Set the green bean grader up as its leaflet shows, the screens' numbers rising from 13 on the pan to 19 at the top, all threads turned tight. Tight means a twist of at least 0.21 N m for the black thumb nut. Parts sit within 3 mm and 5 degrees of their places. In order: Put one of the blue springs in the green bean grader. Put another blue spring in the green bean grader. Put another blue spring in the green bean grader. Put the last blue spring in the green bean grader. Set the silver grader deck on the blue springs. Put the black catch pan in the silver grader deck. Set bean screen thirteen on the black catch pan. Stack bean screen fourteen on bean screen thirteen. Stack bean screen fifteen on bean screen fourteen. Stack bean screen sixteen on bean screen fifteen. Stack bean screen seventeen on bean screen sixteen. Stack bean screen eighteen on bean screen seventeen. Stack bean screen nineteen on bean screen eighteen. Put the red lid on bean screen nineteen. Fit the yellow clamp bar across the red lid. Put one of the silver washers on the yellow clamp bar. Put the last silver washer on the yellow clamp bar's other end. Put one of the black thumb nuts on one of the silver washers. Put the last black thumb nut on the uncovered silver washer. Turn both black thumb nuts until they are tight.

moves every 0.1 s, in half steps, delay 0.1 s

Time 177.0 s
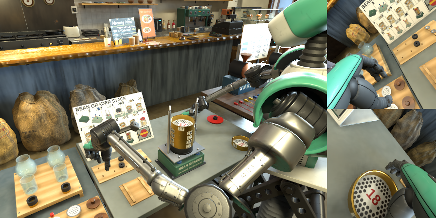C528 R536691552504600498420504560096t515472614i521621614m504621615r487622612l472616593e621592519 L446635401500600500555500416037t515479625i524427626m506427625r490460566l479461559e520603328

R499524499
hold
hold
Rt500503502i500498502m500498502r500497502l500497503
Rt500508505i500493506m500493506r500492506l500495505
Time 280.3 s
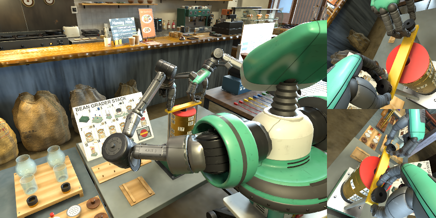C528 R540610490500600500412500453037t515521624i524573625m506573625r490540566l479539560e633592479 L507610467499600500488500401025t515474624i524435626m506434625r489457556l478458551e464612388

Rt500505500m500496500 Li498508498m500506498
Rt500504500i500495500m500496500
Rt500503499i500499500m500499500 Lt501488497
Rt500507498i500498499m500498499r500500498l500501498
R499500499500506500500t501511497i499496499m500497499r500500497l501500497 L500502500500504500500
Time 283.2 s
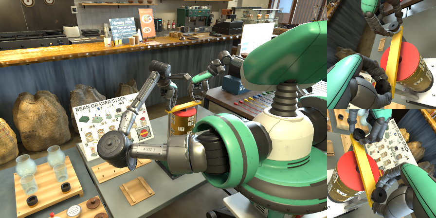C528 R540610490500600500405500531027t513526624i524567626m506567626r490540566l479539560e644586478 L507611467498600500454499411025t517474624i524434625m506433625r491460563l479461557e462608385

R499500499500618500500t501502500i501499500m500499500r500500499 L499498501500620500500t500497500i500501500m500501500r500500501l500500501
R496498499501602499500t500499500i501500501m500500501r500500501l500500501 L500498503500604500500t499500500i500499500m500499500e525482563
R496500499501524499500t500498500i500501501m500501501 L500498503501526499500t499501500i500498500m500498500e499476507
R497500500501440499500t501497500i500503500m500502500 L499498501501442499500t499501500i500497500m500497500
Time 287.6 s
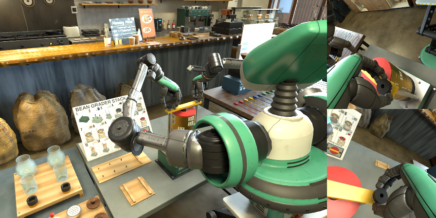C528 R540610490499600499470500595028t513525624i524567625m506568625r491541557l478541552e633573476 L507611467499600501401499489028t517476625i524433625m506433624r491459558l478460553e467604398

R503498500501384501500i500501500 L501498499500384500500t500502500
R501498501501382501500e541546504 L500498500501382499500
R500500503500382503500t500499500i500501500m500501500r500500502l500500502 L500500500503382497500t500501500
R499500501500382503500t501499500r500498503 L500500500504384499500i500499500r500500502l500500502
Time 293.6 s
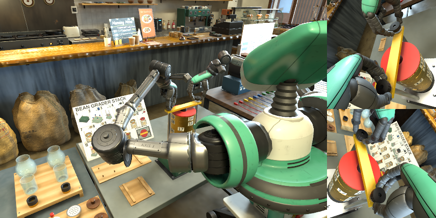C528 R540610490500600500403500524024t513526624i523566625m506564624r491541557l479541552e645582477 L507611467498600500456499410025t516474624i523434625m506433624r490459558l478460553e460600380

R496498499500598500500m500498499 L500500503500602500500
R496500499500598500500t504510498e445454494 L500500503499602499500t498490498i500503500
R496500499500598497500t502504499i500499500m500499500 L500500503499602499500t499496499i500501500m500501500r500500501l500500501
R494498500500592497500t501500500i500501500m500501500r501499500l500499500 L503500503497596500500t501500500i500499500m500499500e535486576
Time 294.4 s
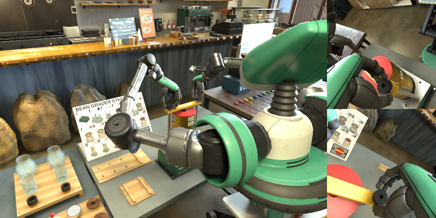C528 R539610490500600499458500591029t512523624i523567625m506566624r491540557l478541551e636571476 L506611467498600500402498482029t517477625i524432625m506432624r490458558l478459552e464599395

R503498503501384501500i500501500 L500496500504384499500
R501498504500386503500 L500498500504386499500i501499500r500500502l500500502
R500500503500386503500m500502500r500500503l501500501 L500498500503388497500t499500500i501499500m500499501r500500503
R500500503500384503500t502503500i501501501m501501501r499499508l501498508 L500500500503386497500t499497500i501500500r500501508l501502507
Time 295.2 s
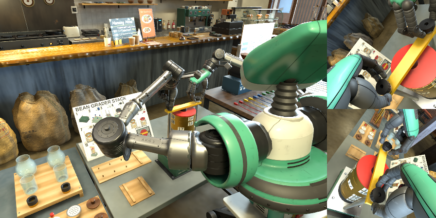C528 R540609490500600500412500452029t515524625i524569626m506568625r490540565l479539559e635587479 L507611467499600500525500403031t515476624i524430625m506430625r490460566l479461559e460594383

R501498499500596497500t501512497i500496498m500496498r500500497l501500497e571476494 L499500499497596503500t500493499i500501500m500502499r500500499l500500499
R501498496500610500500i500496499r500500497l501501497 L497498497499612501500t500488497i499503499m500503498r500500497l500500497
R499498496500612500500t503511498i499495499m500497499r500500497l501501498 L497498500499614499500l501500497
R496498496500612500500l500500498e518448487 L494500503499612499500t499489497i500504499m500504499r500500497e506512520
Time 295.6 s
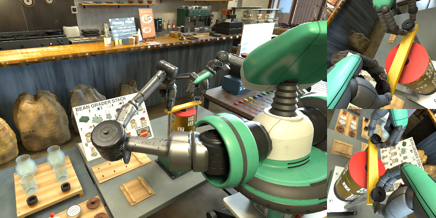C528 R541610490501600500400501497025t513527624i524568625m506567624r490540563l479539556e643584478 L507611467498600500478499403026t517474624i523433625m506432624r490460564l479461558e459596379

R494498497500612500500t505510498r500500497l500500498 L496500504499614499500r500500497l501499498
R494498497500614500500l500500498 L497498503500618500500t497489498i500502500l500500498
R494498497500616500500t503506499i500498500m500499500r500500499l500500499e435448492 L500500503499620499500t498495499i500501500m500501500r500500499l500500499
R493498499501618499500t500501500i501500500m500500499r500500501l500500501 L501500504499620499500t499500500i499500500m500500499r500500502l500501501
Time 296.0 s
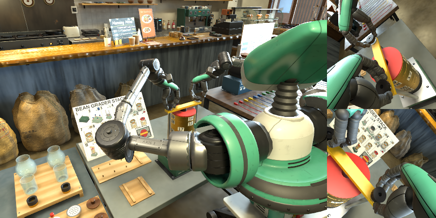C528 R541610490500600499429501570025t512527624i523568625m506566624r490540559l479540554e643574476 L507611466497600500414498448024t519473624i524435624m506433624r490460561l479460555e461599387

R493498499501568499500t500499500i500501500m500501500 L501500504499570499500t500501500i500499500m500499500r500500502
R494498500501480499500t502499500i500502500m500502500e511502500 L501498504500480497500t499501500i500498500m500498500e493496485
R500498500500412500500t502499500i500503500m500502500r500500501 L501498501501412499500t498501500i500498500
R503496500501388501500 L501496499501388499500
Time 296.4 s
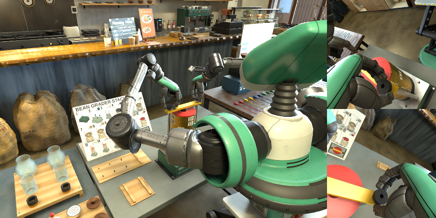C528 R539610490500600499462501593030t511523624i523568625m506567624r490540560l478540555e635569475 L506611467498600500401498487028t520475625i523433625m506433624r490460562l479461556e465600396

R504498501501384501500e555548506 L501498499501386499500m500499500
R501500504501386501500t500499500r500500501l501500501 L500498500503388497500t500499499
R500500506500388503500t501499500m500501501r500500502l500500502 L500500500504390499500
R499498504500388503500 L500498500503390500500e497476486
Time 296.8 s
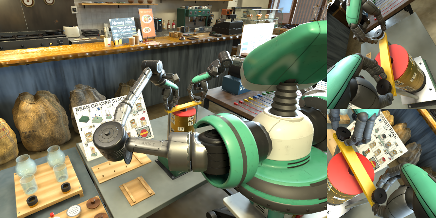C528 R540610489501600500407501537032t512523624i524571625m506569624r490540561l479540555e645578477 L507611467498600500441499419030t518476624i523432625m506431624r490460562l479461556e460598381

R500500503500386503500t503505500i500497500m500498501r500500504l500499504 L503498500501388499500t497501500i501502501m500502501r500500504l500500504
R500500500499384501500t502505500i500496500m500496501 L503498500501386499500t497498500i500499501m500499501r500500503l500500503
R500502500499402501500t502502500i500501500m500501500 L501500501501400499500t498493499i500501500m500502500r500500501l500500501
R499500499499444501500t501505499i500499500m500499499r500501500l501500500e455502501 L500498500503442500500t500488498i499504499m500504499r500500497l501500497
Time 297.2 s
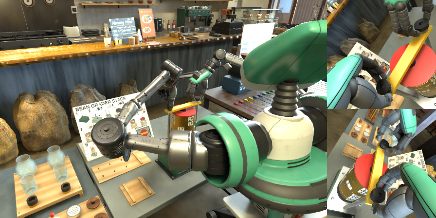C528 R540610490500600501409501458028t515525624i524568625m506568625r490540565l479539559e636587479 L507611467499600500517500401030t516476624i524433625m506432625r490460565l479461559e460594382

R499500499499480501500t500509497i500497499m500498498r500500497l501500497
Rt500512497i499495499m500496499 L500500500499498501500t501489498i500504499m500504499r500500497
Rr500500497 Lm500505499r500500497l500500498
Rm500497500r500500497l500500497 Lt502489498i500504499l500500498
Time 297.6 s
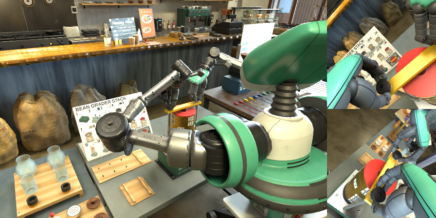C528 R540610490499600500423499437026t516526624i524568625m506567624r490540564l479539558e631587479 L507611467499600502541502409025t515474624i523434625m506433625r491460563l479461556e461593387

R499498499500516497500i500496499 L500500500497516500500r500500497l500499498
R499498499500552497500r500500497 L500500500497552500500r500500497l500499498e490502465
R499498499501582499500r500500497l500501498 L500500500497586500500l500499498
R499498499500594500500t502509498i499497499m500499499l500501498 L499500499500600500500t500488497r499499498l500499498
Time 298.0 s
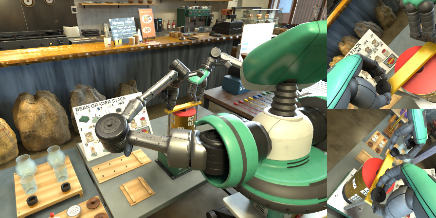C528 R540610490500600500414500449025t515526624i524568625m506566624r491540560l479539554e634587479 L507611467498600500527500404025t515474624i524435625m506434625r491460559l479460553e460594384

R499498499500596500500t503510498i499497500r500501498l500501498 L497500500500604500500
R497498500500598500500t503511498m500498499e537458488 L499500501499602499500
R497498500500598500500r499501499l500501499 L499500501499602499500t500489497r500498499l500499499
R496498499500598500500t504512497r499501499l500501499 L499500501499602499500
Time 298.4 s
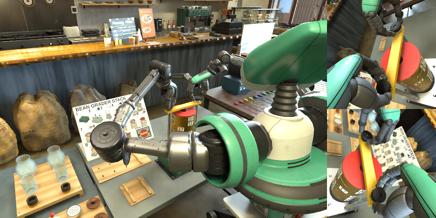C528 R540610490500600500401500515025t514526624i524567625m506566624r491541558l479540552e645581477 L507611467498600500456499410025t516474624i524435625m506434625r490459557l478459552e459597379

R496498499500598500500e477452492 L500502503499602499500
R496498499500596500500r500501499l500501499 L500502503497602500500
R496498499500596497500t503507499i500498500m500499500 L501500501499602501500t499493499i500501500m500502500
R494498500500598497500t501501500i500499500m500499500r500500501l500500501e424456490 L501500501499604501500t499499500i500501500m500499500e538492584
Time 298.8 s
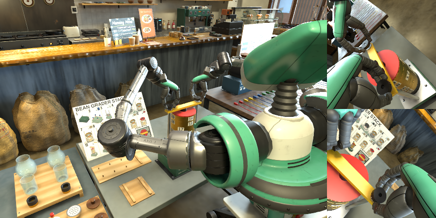C528 R541610490499600499434500575025t513526624i523567625m506566624r490542557l478541551e642572475 L507611467498600501408499462025t517475624i524435625m507435625r490458556l478458551e462599390

R494498500501568499500t500499500i500501500m500501500r500499501l500499501 L501500501497572500500t499500500i500499500e525476552
R497500500501490499500t500498500i500502500 L501500501497492500500t499501500i500498500m500498500
R500500500501420499500t501498500i500503500m500502500 L501500501499420501500t498501500i500497500m500497500
R504500501501390499500t501498500i500503500m500502500 L501500499500390500500t499502500i500497500m500497500
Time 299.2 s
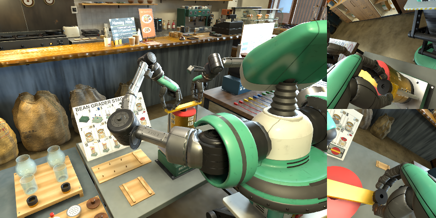C528 R539610490499600499466500594029t512523624i524568625m506567625r490541557l478541552e634567474 L507611467499600501400499501028t518476625i524433625m507433625r490458556l478458551e466597398

R504498501501384501500e559546508 L500498497501386499500
R501498504501386501500 L499498499501386499500
R500498503500388503500t501500500m500501500r500500502l501500502 L500498500503388500500m500499500r500500501l500500501
R500500503500390503500i500501500m500502500r500498503l501498503 L500498500504390499500t499500499i500499500m500498500r500502503l500501501
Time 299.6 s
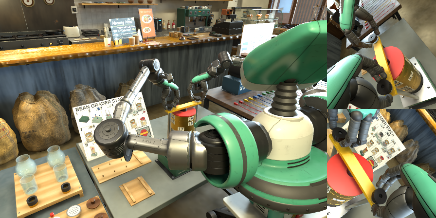C528 R540610490501600500409501542033t513522624i524571625m506569625r490541557l478541552e646576476 L507611467498600499429498429033t516478625i524431625m507430625r490458556l478458551e460596382

R500500503500390503500l501498503 L501500499501390499500r500502506l501502505
R500500503499388501500r500500502l501498503e434532511 L501500499501388499500t499500500i500498500r500501504l500501503e504478518
R499500501499384501500t501504500i500496500m500498501r500501506l500500505 L500500500503386500500t499497500i500502500m500503500r500500507l501501507
R499500499499384501500t501505500i500495500m500496501 L500498500503384500500t499496500i500504500m500504500
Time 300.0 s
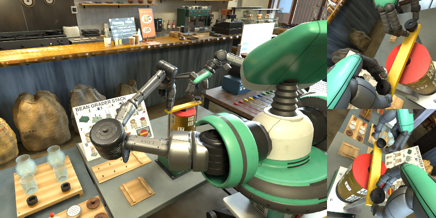C528 R540610490500600500406500465034t514522624i524571625m506571625r490539561l479539555e638585479 L507611467499600499501499400034t516478624i524429625m507429625r490460561l478460555e459593379

R499502499500404500500 L501498501501406501500t500496500m500504500
R500500500500484500500t500503499i500499499m500499499e484494499 L501498501499486501500t500499500i500499500m499500500e504492516
R501500499500566497500t500507498i500497499m500499499r500500498l501500498 L501500499497566503500t501494499i499501500m500502499r500500499l500500499
R504498499500608497500t500511497i499495498m500497498r500500497 L500500494497606503500t501489498i499503500m500504499r500500497l500500497
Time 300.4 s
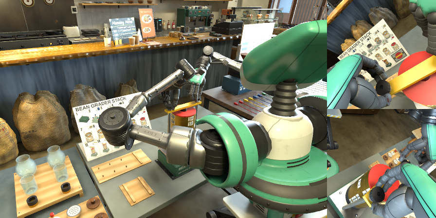C528 R539610490499600500439499421028t515525624i524568625m506567625r490540566l478539560e623586478 L507611468499600501552501414029t515476624i524433625m506432625r490459566l479461559e462590389

R503496497499616499500t502510498i499494499l501500497e600480495 L499498496499614501500t500488498i499504499m500504499
R500498497500614500500t503509498i499494499m500497499r500500497l501500497 L494498500499614501500t499490498i500504499m500505499r500500497l501500497
R499498496500612500500t504509498r500500497 L496498501500612500500i500504499m500506498r500500497
R497498497499612501500t505510498i499494499r500500497l500500498 L496498501500612500500t498490497l501499498
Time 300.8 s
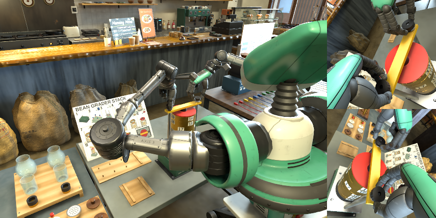C528 R540610490501600500401501487024t513528624i524567625m506565624r490540563l479539556e642583478 L507611467498600499478499403024t518473624i523435625m506433625r490460563l479461556e459594378

R496498496499612501500r500500497l500500498e505444486 L497500503499612499500t497489497r500500497l500500498
R496498496500612500500l500500498 L497500503499614499500i500502500l500500498
R496498496501614499500t505509498i499496499m500499500 L497498503499616499500t497491498m500503499l500500498e528504583
R494498497500616500500t502503500i500498500r500500501l500500501 L499500504499618499500t499496499i500501500m500501500r500500501l500499500
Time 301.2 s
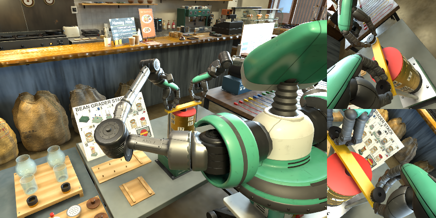C528 R541610490500600499421501561024t512527624i523567625m506565624r490540559l479539554e645573475 L507611466498600500415498447024t519474624i524435625m506434624r490460560l479460554e461597385

R493498499500608500500t500499500i500501500m500501500 L500500506500608500500t500501500i500500499m500499500l500500501
R493498499503536500500t501499500m500501500e469482495 L501500504500536500500t499501500i500499500m500499500
R494498500503448500500t502499500i500503500m500502500 L500498503500450500500t498502500i500498500m500498500
R500498500501398501500t502499500i500503500m500502500 L500498500501400499500t498502500i500497500m500497500e462496418
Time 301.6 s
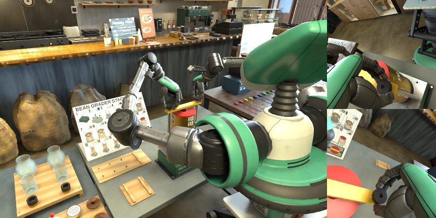C528 R540610490500600499470501595028t510524624i523567625m506567624r491540560l479539554e633566474 L507611467498600501400498505027t521476624i524434625m507434624r490460560l479460554e467597399

R503498500501388501500e567550509 L501496499501388499500i499498500m500497500
R503498503501388501500 L500498500503388497500
R500498503500388503500 L500498500503390497500
R500500503500390503500e494546511 L499500499501390499500t498500500i500499500m500499500r500500502l500500502
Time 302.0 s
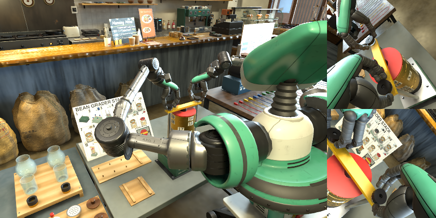C528 R540610490501600500413501549031t513523624i523570625m506568624r491540560l479539554e645575476 L507611467498600500424498435032t519478624i523431625m507430625r490460561l479460554e460596383

R500500503500390503500 L501498499503390500500i500498500l501501502
R499498501499388501500 L501498499503388500500t498500500r500500502l501501503
R500502500499386501500t503502500i500499500m500501501r500500506l500500505 L503500500501386499500t498499500i501500500m500500501r500500504l500501504
R499500501499386501500i501500500e402516502 L501500501501386499500t498495500i500504500m500504501
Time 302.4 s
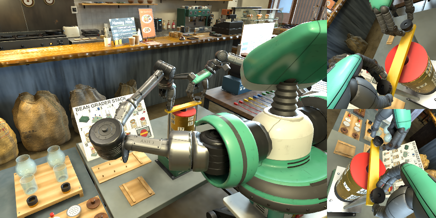C528 R540610490501600501404501472031t512523624i523570625m506568624r491540560l479539554e640584478 L507611467498600500493500400033t517478624i523429625m507429625r491460563l479461556e459593378

R497500500499386501500t502506499i500498499m500499500r499501503l500500503 L501500501501386501500e525478583
R497498497499416501500t500503500i500497500m500498500r499501501l500500501 L500498500501416501500t500498499i499500500m500501499
R500498497500460500500t500502500i500499500m500499500 Lt501494499i500501500m500501499r499500499l500499499
R503500497t500506499i500497500m500498500r500500499l501500499 L501500499499490501500t502489497i500502499m499504498r500500497l501500497
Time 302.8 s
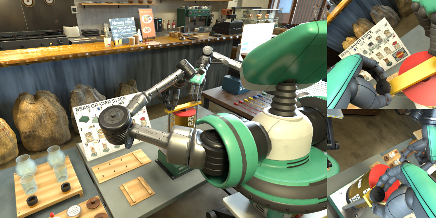C528 R540610490499600500448499414028t515526624i524569625m506568625r490540565l478539559e620586478 L507611467499600501562502422029t514476625i523433625m507432626r491460566l479461560e463589391

Rt501510498i499495499m500496499r500500497l501500497 L501498499t502488498i500504499r500500497l501500497
Lt501488497i500504499m500505498r500500497l501499497
R500500500499502499500t502511498i499494499m500496499r500500497l501500497 L500498500499502501500t501489498m500505499r500500497l501500497
R499500499499534499500r500500497 L500498500497534500500r500500497l500500498
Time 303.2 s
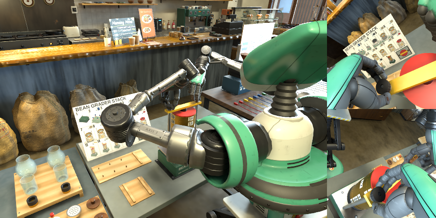C528 R540610490499600500452500412025t515527624i523569625m506566625r490540563l479539557e619585477 L507611467499600501565502424026t514473624i524433625m506432625r490460563l479461556e463589392

R500500500500578497500i500493499l500500498e579502510 L500500500497578500500r500500497l500500498
R501498499501606499500t502511497r500501497l500500498 L500500500499606501500r500500497l500500498
R501498499500614500500m500499500l500500498e605484499 L499498499500614500500l500499498
R500498497499614501500t504509498i499495499r500501497l500501498 L499500501499614499500
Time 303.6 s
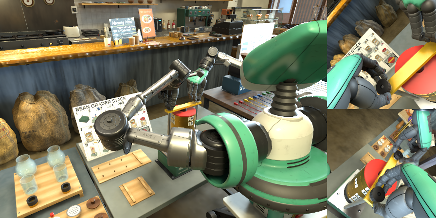C528 R540610490501600501418501443024t513527624i524567625m506564624r490540560l479539554e632585479 L507611467498600500526500403025t515474624i524434625m506433625r490460559l479461554e460591383

R500498497499612501500i499496499 L499500501499612499500t500489497r499499498l500499499
R499498496500610500500t505508499i499497499m500500499r500501498l500501499e542450485 L499498501500610500500e501514507
R497498497500610500500t505507499l500501499 L499500501501610499500
R496498496500610500500t506507499m500501500r500502499 L499500501499612499500t498488497r500498499l500499499
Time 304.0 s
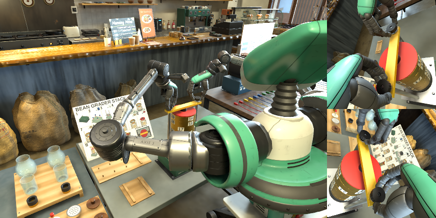C528 R540610490501600499402501519024t513526624i524567625m506564624r490541557l478540552e646578477 L507611467497600499449498414025t516474624i524435624m506434625r490459557l479460552e459595378

R496498496500612500500t506509498e462442488 L500500503499614499500e523508576
R496498499501616499500t503505499i500499500r499500500 L501500504499616499500t499494499i500501500m500501500r500499500
R496498499501616499500t499500500i500501500m500499500r500499500 L501500501497616500500t500501500i500501500m500501500r500501500l500501501
R494498500503566500500t500499500m500500499 L501500501497568500500i500499500m500499500
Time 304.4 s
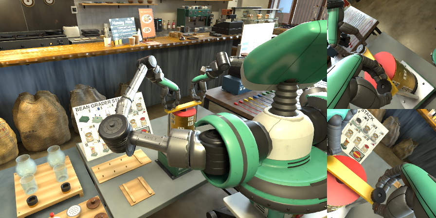C528 R541610490500600499445501584025t513526624i524567625m506566624r490543556l478541551e640567474 L507611467498600501403498477025t517474624i524434625m506434625r490458556l478459551e463597392

R496498501503478500500t500498500i500502500m500501499e511502500 L503500503499480499500t499502500i500498500m500498500r500501500
R500500500501412499500t502499500i500503500m500502500 L500500500500412500500t499502500i500497500m500497500e467500428
R501498499503388500500t501499500i500503500m500503500 L500498497501386499500i500498500m500497500
R503496500501384501500t500499500 L501496499504384499500t500502500
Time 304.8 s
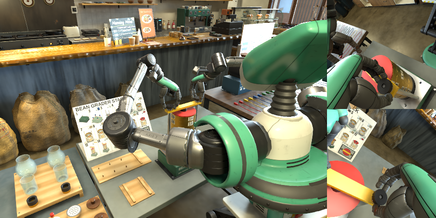C528 R540610490500600499446501584030t512522624i524569625m506567624r490542556l478541551e639567474 L506611467498600500403498477030t517477625i524432625m506432625r490459557l478460552e463597393

R501498504500386503500 L501498499504386499500m500498500r500501502l501500502
R500500506500386503500t501499500r500499502l500499501e504552513 L500500500501388499500t499501500i500499500r500501506l501500503e487476445
R500500506500388503500t501500500m500502501r500500504l500499504 L500500500503390497500i500498500l501501503
R500500503500388503500t502500500i500501500r500499503l500499503 L501498499503390497500t499500500l501502503
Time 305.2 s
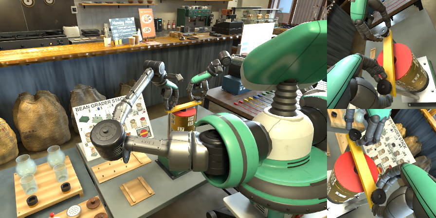C528 R540610490501600500402501518033t513522624i524571625m506569624r490541557l478541552e646578477 L507611467498600500451499413034t516478625i524431625m506429625r490460559l478460554e459594378

R500500500500386503500 L503498500501386499500r500500502l501502503
R500500500499382501500t501505500i500496500m500497501r500499506l501499505e402520505 L501500501501384499500t499494500i500503501m500504501r500499504l500500504
R499500501499382501500t501506500 L501500501501382501500
R499500499499418501500i500496500m500496500 L503498500501418501500i499504500m500504500e522466561
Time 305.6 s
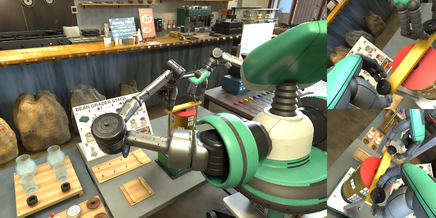C528 R540610490500600500420500440033t514522624i524571625m506570625r490540561l478540556e632585479 L507611467500600500529500404033t515477625i524429625m506430625r490460564l479462558e460590382

R500502497500504500500t501503499i500499499m500499499 L503498500500504503500t501496499i499500499m500500499
R503498500500578497500t500508498i500497499m500498499r500500498l500501498e578494506 L500498500497578503500t502497499i500502499m501501499
R504498499500612497500t500511497i499496499m500497499r500500497l501500497 L500500497497612503500t501495499i500501500
R500496497499616499500m500497499l501500497 L497498497499616501500i500500501m500501500
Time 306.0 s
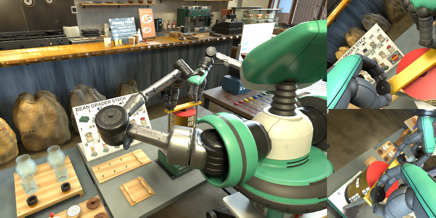C528 R540610490500600500425500434026t515527624i524568625m506567625r490540565l479539559e629586479 L507611467499600500537501407028t516476625i523432625m506432625r490459566l479461559e461588384

R499498499500614500500t503509498i499494499m500496499r500500497l501501498e580460486 L496500499499616499500t500492498i500501500m500503499r500500498l500500499
R497498497500614500500r500500497l500500498 L496500501499614499500t499489497i499503499m499505498r500500497l501500497
R497498497500614500500t504510498l500500498 L497498503500612500500t499488497m500505498
R497498497499612501500r500500497l500500498 L497500503500614500500t497489497r500500497l501499497
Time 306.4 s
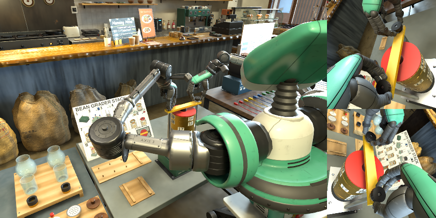C528 R541610490501600500400501509024t513527624i524567625m506565624r490540561l479540555e645578477 L507611467498600499458498409025t518474624i523434625m506433625r490459565l479461558e459592377

R497498497500614500500t505511498l500501498 L499500504499616499500r500500497l500500498
R494498497501616499500t503508498i500497499m500498499l500500499e446438486 L499500504499618499500t497492498m500503499r500500498
R493498499501618499500t501502500i500499500m500499500r500500501l500500501 L500500503499618499500t499498500i500501500m500501500r500500501l500500501
R493498499503598500500t500499500i500501500m500501500 L501500504499598499500t500501500i500499500m500499500
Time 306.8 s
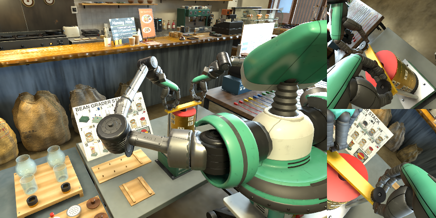C528 R541610490500600499438501578024t512527624i524567625m506565624r491540558l479540553e642567474 L507611466497600500405498468025t519474624i523434625m506434624r490459561l479461555e462595389

R494498500503518500500t501499500i500502500m500501500e484490496 L501500504499518499500i500498500m500498500r500500502e507498515
R497498500501434501500t502499500i500503500m500502500 L500498503501436499500t498502500i500497500m500497500
R501498499501392501500t502499500i500503500m500503500e574542510 L501498499501394499500
R503496500501384501500t501500500 L501496499503386497500i500499500e469490411
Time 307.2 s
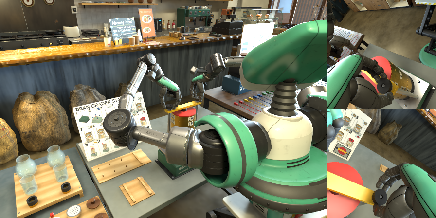C528 R540610490500600499452501588029t512523624i524568625m506567625r491540560l479540554e638565473 L506611467498600500401498484029t519475624i523431625m506432625r490460563l479460557e464595393

R500498503501386501500 L501498499503386497500t500501500m500499500
R500498506500388503500 L500498500503388497500
R500500503500388503500m500501500r500500501l500499501 L501500501501390499500t499501500i500499500m500499500r500500501l500501501
R500498503499388504500 L501498501503390500500t498501500m500499500r500500502l500500502
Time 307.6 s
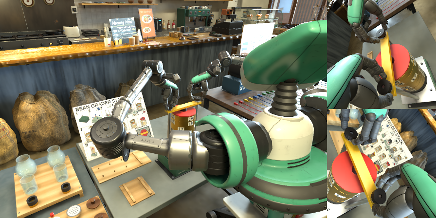C528 R540610490501600500403501525032t513523624i524570625m506569625r491540560l479540554e646575476 L507611467498600500444499417032t518477624i523431625m506430625r490460563l479460557e459593378

R500500503499386501500 L503498500503388500500l500500502
R499502501499384501500t502503500i500499500m501499500r499500505l501500505e414526508 L503500500501384499500t498497500i501501501m500501501r500500502l500500502e512476548
R497502500499384501500t502504500i500497500m501496500 L501500499501382499500t498495500i501503501m500504501
R499500499499388501500 L500498500503388500500t499498500i500501500m500501500
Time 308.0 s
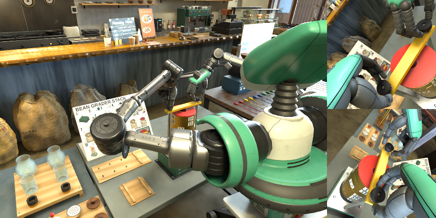C528 R540610490500600500415500447032t513523624i524570625m506570625r490540562l479539556e634584479 L507611467499600500521500402033t516477624i523430625m506430625r490460565l479461559e460589381

R500500497499424501500t501501500i500501500m500501500l500500501 L503498500501426501500t500495499i500502499m500502499r500500499
R500500497500468500500t501505499i500498500m499500500l500500499 L503498500500468503500t501491498i499503499m500503499r500500497l500500498
Rt500510497i499496499m499498499r500500497l500500497 L501500499t501488497i499505499m500505499l501500497
Rt501512497i499495499m500496499l501500497 Lr500500497
